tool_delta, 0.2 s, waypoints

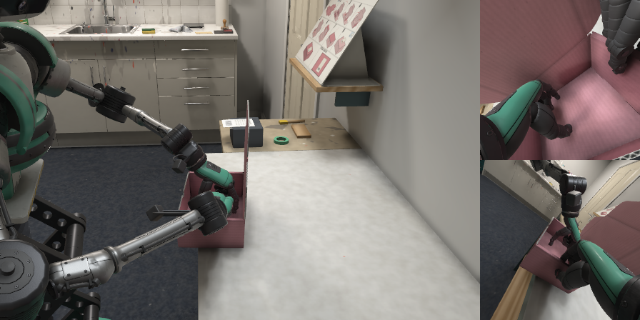R -67 556 791, 1 94 34, 1 -34 94, 0, tips 14 43 121, 15 66 125, 7 45 63, -10 43 56, -22 42 51. L -50 598 938, 0 100 0, -100 0 1, 40, tips 15 -9 124, 14 -86 125, 6 -43 72, -10 -40 65, -21 -40 58. Base. Camera 1415, 0 43 90, 100 -1 0

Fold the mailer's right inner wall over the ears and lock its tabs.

R498502501485500500500t508536477i508457477m500499501r500500500l500500500 L500500506500500499503t500502500i501499500m500500500r500500500l500500500 B500500500
